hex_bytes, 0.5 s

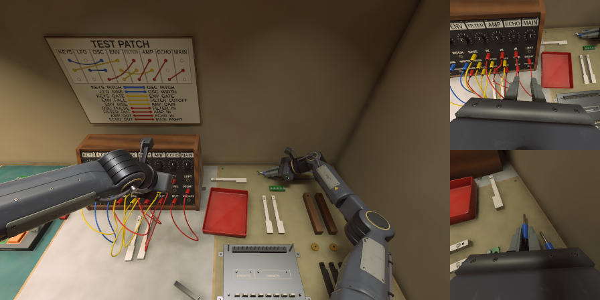R 204 722 635, -74 62 26, 33 -1 94, 12. L -182 485 378, 9 85 52, 99 0 -17, 24. Base. Head 0 42. Camera 746, 0 67 74, 100 0 0

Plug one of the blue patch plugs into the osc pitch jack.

C3E7904B57A183481EFFD800800800800800800C81800800800800800
